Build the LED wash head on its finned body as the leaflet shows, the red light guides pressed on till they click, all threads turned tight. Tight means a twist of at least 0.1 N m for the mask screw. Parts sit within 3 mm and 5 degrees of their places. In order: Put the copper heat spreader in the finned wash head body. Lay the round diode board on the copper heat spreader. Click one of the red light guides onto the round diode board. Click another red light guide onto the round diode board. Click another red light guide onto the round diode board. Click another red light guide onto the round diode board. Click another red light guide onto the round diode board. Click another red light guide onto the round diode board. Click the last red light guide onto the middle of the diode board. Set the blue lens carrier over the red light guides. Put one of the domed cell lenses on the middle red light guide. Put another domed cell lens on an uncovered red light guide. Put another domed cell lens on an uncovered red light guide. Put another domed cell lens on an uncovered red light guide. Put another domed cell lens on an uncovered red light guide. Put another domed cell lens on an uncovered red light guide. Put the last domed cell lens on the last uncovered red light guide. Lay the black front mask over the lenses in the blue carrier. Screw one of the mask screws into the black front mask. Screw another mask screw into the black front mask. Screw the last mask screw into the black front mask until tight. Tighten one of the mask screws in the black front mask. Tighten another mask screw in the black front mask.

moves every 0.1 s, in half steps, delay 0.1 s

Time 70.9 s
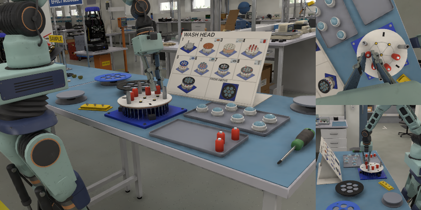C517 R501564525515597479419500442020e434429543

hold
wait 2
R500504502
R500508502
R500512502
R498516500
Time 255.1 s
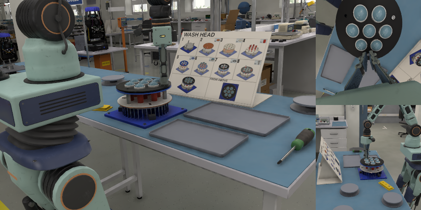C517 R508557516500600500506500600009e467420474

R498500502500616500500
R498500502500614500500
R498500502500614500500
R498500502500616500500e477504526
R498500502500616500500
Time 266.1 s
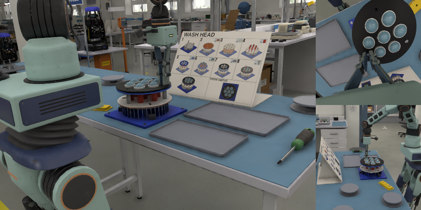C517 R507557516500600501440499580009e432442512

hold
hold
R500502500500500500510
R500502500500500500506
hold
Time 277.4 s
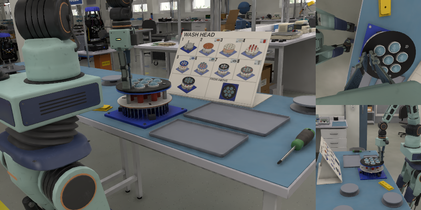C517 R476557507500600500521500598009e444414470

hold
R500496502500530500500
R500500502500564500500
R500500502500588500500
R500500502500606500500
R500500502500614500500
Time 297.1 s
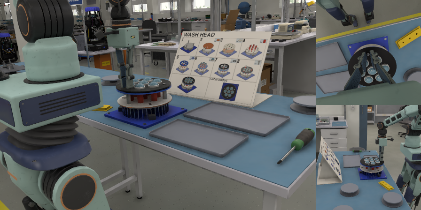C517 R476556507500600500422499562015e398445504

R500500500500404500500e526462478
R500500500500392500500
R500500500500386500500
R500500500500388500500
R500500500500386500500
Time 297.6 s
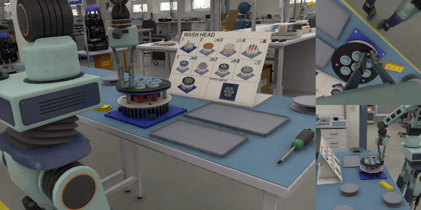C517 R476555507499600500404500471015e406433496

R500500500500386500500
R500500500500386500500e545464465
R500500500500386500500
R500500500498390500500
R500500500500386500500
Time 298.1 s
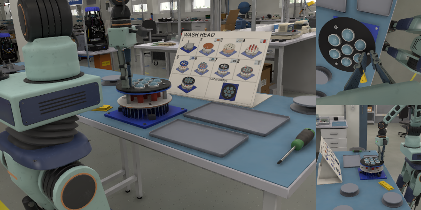C517 R476555507500600500481500402015e419422486

R500498500500386500500
R500498500500388500500e535484472
R500500500500386500500
R500502500500388500500
R500500500500388502500
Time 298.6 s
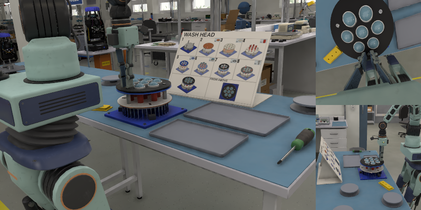C517 R476555507500600501579500438015e431416477

R500500500498388500500e523494486
R500500500500390500500
R498500500500388500500
R500500500500388500500
R500500500500384500500e514498492
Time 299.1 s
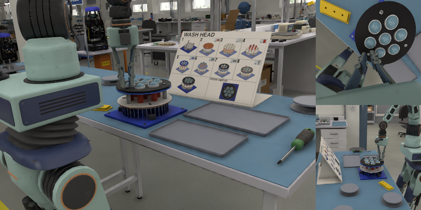C517 R476555507500600500592500539015e439414472

R500500500500384500500
R500500500500396500500
R502500500500414500500
R500500500500436500500
R498502500500460500500
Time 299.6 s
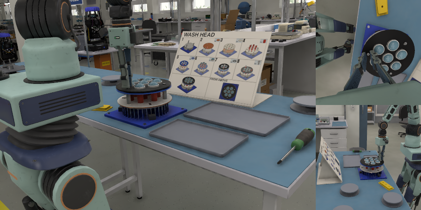C517 R476555507500600500522500598015e443413469

R498506498500478500500
R500510498
R500510500
hold
R500504500500500500500
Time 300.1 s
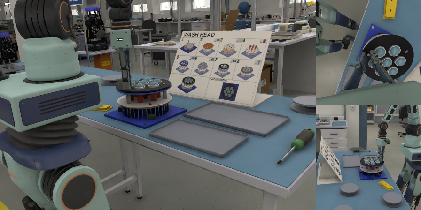C517 R476557507500600500507500600015e444413470

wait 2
R500504500500500500492
R500504500500500500492
R500502500500500500487
R500502500
hold
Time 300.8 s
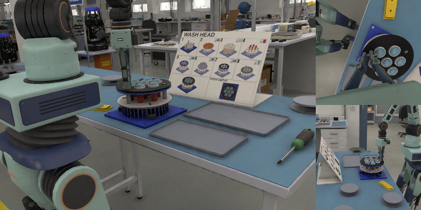C517 R476557507500600500507500600009e444414470

hold
R500502500500516500500
R500502500500544500500
R500502500500572500500e486504512
R500502500500592500500
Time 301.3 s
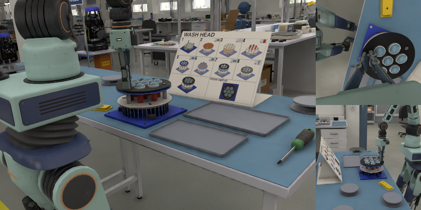C517 R476557507500600500522500597009e443414471

R500502500500606500500
R500502500500610500500
R500502500500612500500
R500502500500610500500e474508520
R500502500500608500500
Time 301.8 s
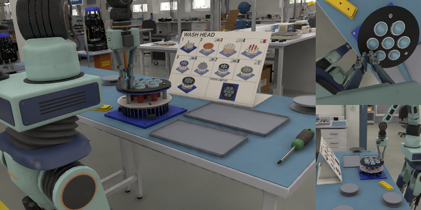C517 R476557507500600500593500538009e439414474

R498502500500610500500
R498502500500610500500
R498502500500610500500e465512524
R498502500500612500500
R498502500500610500500
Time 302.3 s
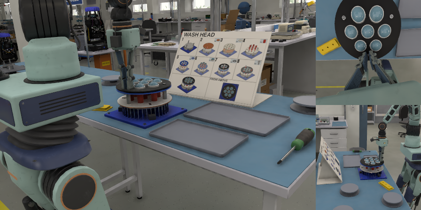C517 R476557507500600500581500441009e431417479

R498502500500608500500
R498502500500608500500e455524535
R498502500500610500500
R498502500498610500500
R498502500500608500500
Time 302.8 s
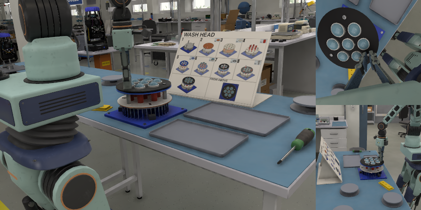C517 R476557507500600500491500400009e421422487

R498504500500610500500e451540538
R498504502498610500500
R498504502498610500500
R498504502500610500500
R498504502500608500500e459550535
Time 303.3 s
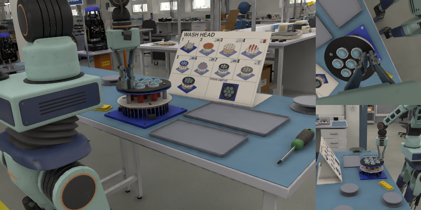C517 R476557507499600500410500457009e408432496

R498504502500610500500
R500504502498608500500
R500504502498598500500
R500504502500584500500
R500504500500556500500e483530515
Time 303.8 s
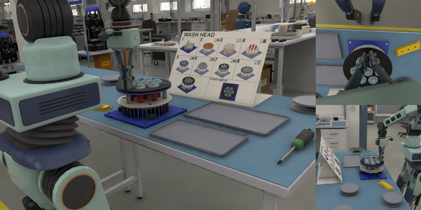C517 R476557507499600500415499552009e399444504

R500504500500526500500
hold
R500504500500502500500
hold
hold
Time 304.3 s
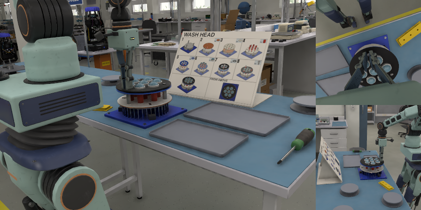C517 R476557507499600500431499572009e397448506

R500504500498500500510
R500504500498500500506
hold
hold
R500500500500498500500
R500494500500494500500
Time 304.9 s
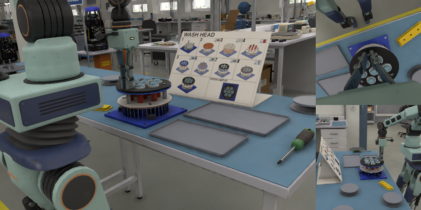C517 R476557507500600500431500572014e397448506

R500490500500476500500
R500492500500450500500
R500498502500424500500
R500500500500404500500
R500500500500390502500e533452473
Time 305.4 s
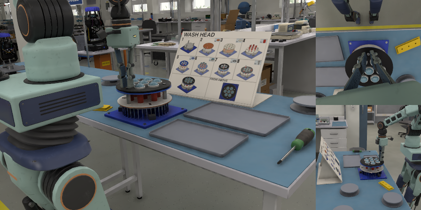C517 R476556507500600500410500543015e399443502

R500500500500386502500
R500500500500386500500
R500498500500388500500
R500498500500388500500e543458465
R500500500500388500500
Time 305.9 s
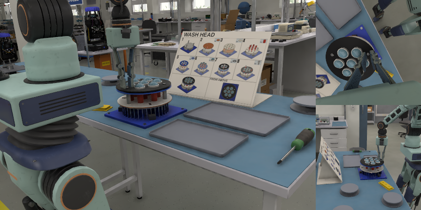C517 R475555507499600500419499441015e410429493

R500500500500388500500
R500500500500386500500e549468462
R500500500500386500500
R500500500500386502500
R500500500500386502500e541482473
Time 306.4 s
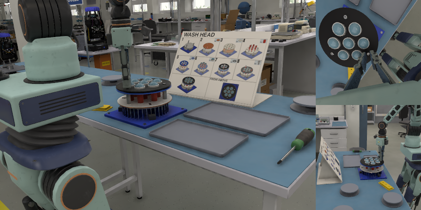C517 R476555507500600500513500401015e423419482

R500500500500386500500
R500500500500386500500
R500500500500386500500
R500500500500386500500e525492484
R500500500500386500500
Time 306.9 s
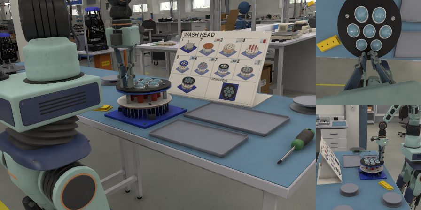C517 R476555507500600500594500466015e434415475

R500500500500386500500
R500500500500388500500
R500500500500388500500
R500500500500388500500e512498492
R500500500498396500500
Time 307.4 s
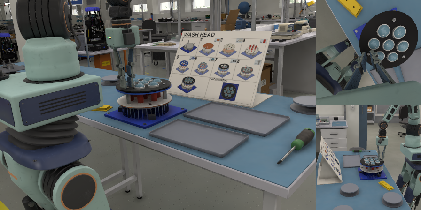C517 R476555507500600500574500567015e440413471

R500500500498414500500
R500500500500436500500
R500502498500458500500
R498506498500478502500
R498510500
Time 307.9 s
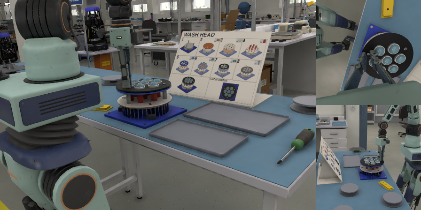C517 R476555507501600500511500599015e443413470

R500510500
hold
hold
R500504500500500500485
hold
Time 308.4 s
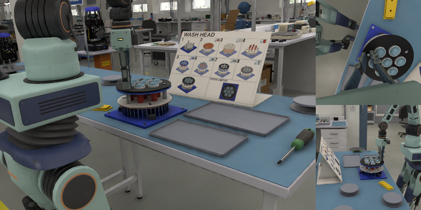C517 R476557507500600500507500600015e443414471

hold
hold
hold
hold
R500502500500518500500
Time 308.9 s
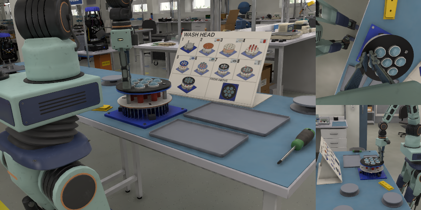C517 R476557507500600500507500600009e443414471

R500502500500546500500
R500502500500576500500
R500502500500600500500e479506517
R500502500498614500500
R500502500498620500500
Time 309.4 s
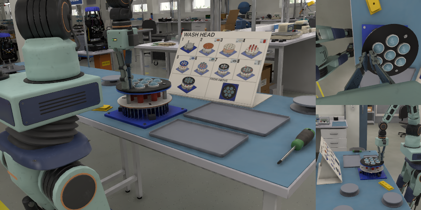C517 R476557507500600500555500583009e441414472

R500502498500620500500
R500502498500620500500
R500502498498618500500e470510523
R498502498498618500500
R498502498500618500500
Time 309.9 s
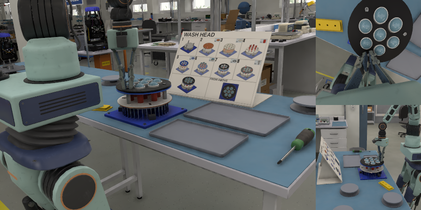C517 R476557507500600500599500488009e435416477

R498502498500618500500e460516530
R498504498498616500500
R498504498498618500500
R498504500498618500500e451528536
R496504499500618500500
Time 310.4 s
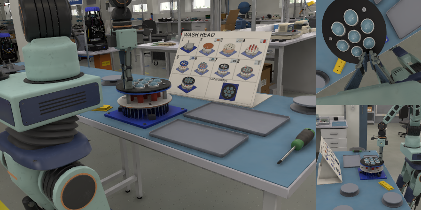C517 R476557507500600500534500406009e425420484

R496504499500618500500e446538541
R496504499498618500500
R498504500498612500500
R498504502500602500500
R498502502500580500500
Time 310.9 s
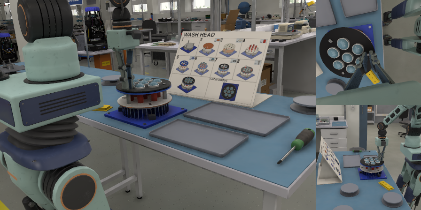C517 R476557507500600500432500427009e411429494

R498502502500554500500e474528522
R500502500500538500500
R500504500500532500500
R500504500500530500500
R500502500498530500500
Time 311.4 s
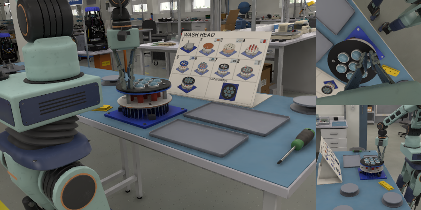C517 R476557507499600500405500469010e405436499

R500502500498530500500
R498502500500530500500
R500502500500530500500
R500502500500530500500
R498502500500532500500
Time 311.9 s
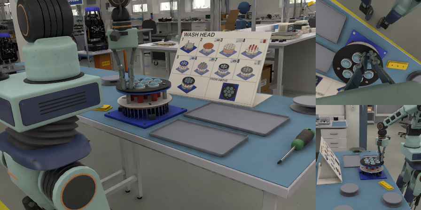C517 R476557507499600500400499496009e403439501

R498502500500532500500
R498502500500530500500
R498502500500530500500
R498502500500530500500
R498502500500530500500e490520512
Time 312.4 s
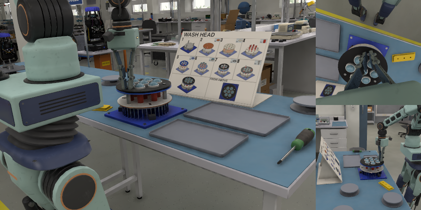C517 R476557507500600500403500524009e401442502

R498502500500532500500
R498502500498532500500
R498502500500530500500
R498502500500532500500
R498502500500532502500
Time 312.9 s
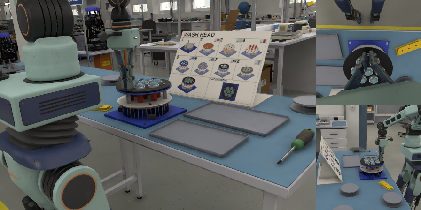C517 R476557507500600500413500549009e398446505

R500502500500530502500
R500502500500528500500
R500502500500524500500
R498502500500516500500
R498502500500508500500
